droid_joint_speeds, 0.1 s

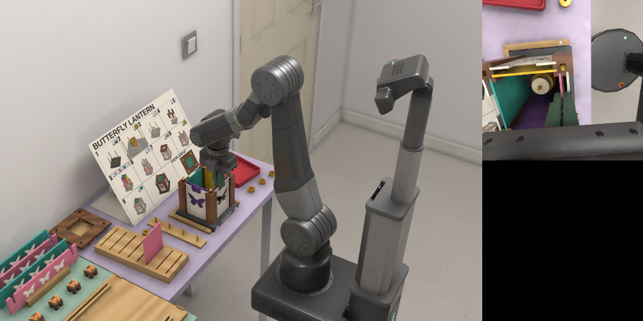R joints 7 23 105 0 52 84, 426 -112 137, 0 0 -100, -100 1 0, 2. Torso joints 489. Base. Camera -444 1200 1378, 42 -69 -59, -85 -52 1

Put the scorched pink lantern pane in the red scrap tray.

[0.00, -0.26, -0.18, 0.00, 0.44, 0.00, 1.00, -0.001, 0.000, 0.000, 0.00]
